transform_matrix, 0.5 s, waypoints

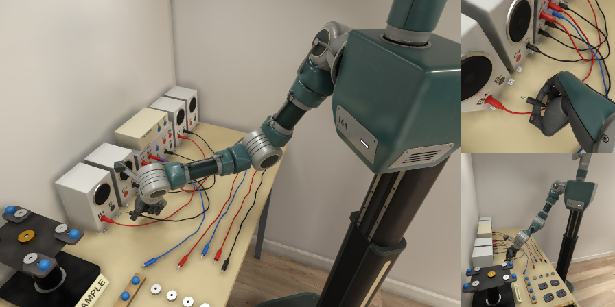R 563 -236 44, 50 12 -86, -41 -84 -36, 1, tips 19 34 106, 18 55 110, 6 44 63, -10 42 57, -22 41 52. Base. Camera 475 440 776, -22 -77 -60, -97 25 4
matrix: 0.763 -0.413 0.497 0.563 -0.533 -0.838 0.121 -0.236 0.367 -0.357 -0.859 0.044; gripper: 0.001; thumb: 0.019 0.034 0.106; index: 0.018 0.055 0.110; middle: 0.006 0.044 0.063; ring: -0.010 0.042 0.057; little: -0.022 0.041 0.052
base: 0.000 0.000 0.000

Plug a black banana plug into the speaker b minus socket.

matrix: 0.664 -0.520 0.537 0.600 -0.650 -0.756 0.072 -0.265 0.369 -0.397 -0.841 0.030; gripper: 0.000; thumb: 0.019 0.041 0.102; index: 0.021 0.043 0.102; ring: -0.010 0.043 0.056; little: -0.022 0.042 0.051
